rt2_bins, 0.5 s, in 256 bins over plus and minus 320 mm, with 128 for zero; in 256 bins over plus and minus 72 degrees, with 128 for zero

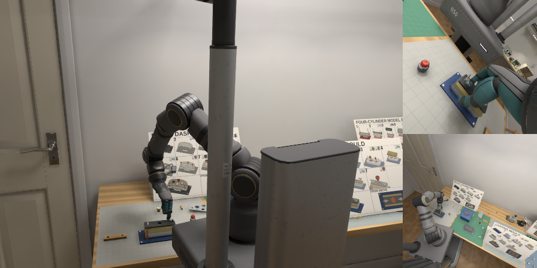R 348 145 884, 0 0 -100, -100 0 0, 17, tips 12 18 105, 12 59 105, 6 37 62. Base. Camera -630 468 1472, 87 -41 -27, -42 -91 1

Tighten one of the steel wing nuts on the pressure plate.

0 128 123 128 128 128 128 206 128 128 128 128 128 128 128 128 128 128 128 128
